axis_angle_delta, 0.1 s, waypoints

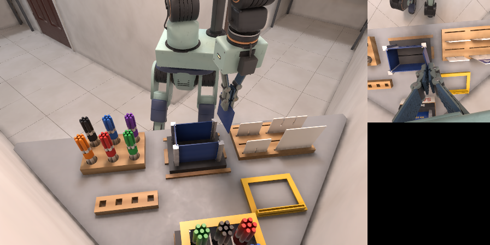R 437 179 235, -5 -1 -100, -43 90 1, 2. Base. Camera 887 119 625, -68 -9 -73, -13 99 0

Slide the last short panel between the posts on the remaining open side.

position: 0.6 -1.5 -1.4; rotation: -0.06 0.00 -1.00 10.4; gripper: 0.0
base: -0.1 0.0 0.0
